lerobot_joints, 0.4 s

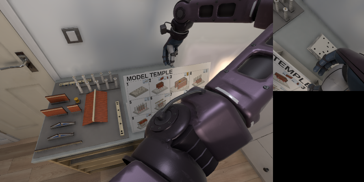R joints 42 129 -57 108 111 -68 28, 211 -504 285, -36 34 -87, 64 -59 -49, 25, tips 13 22 103, 20 59 105, 5 60 104, -8 34 55, -18 33 49. Torso joints 746. Base. Head -56 50. Camera 92 -68 612, 36 -53 -77, -83 -56 0
{"j1.pos": 41.8, "j2.pos": 128.8, "j3.pos": -57.3, "j4.pos": 108.0, "j5.pos": 111.0, "j6.pos": -67.6, "j7.pos": 28.4, "grip.pos": 31, "thumb_x.pos": 13.2, "thumb_y.pos": 22.4, "thumb_z.pos": 103.4, "index_x.pos": 19.7, "index_y.pos": 59.1, "index_z.pos": 104.6, "middle_x.pos": 5.4, "middle_y.pos": 60.2, "middle_z.pos": 104.4, "ring_x.pos": -8.5, "ring_y.pos": 33.9, "ring_z.pos": 54.6, "little_x.pos": -18.2, "little_y.pos": 32.9, "little_z.pos": 49.2, "t1.pos": 745.7, "forward.pos": 0.0, "left.pos": 0.0, "turn_left.pos": 0.0, "pan.pos": -56.2, "tilt.pos": 50.2}

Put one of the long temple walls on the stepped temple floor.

{"j1.pos": 41.1, "j2.pos": 128.7, "j3.pos": -56.7, "j4.pos": 107.7, "j5.pos": 111.0, "j6.pos": -68.0, "j7.pos": 28.6, "grip.pos": 34, "thumb_x.pos": 13.0, "thumb_y.pos": 19.4, "thumb_z.pos": 104.8, "index_x.pos": 19.7, "index_y.pos": 59.9, "index_z.pos": 105.9, "middle_x.pos": 5.4, "middle_y.pos": 59.9, "middle_z.pos": 105.8, "ring_x.pos": -8.5, "ring_y.pos": 34.1, "ring_z.pos": 56.2, "little_x.pos": -18.2, "little_y.pos": 32.8, "little_z.pos": 50.3, "t1.pos": 745.2, "forward.pos": 0.0, "left.pos": 0.0, "turn_left.pos": 0.0, "pan.pos": -56.0, "tilt.pos": 50.2}
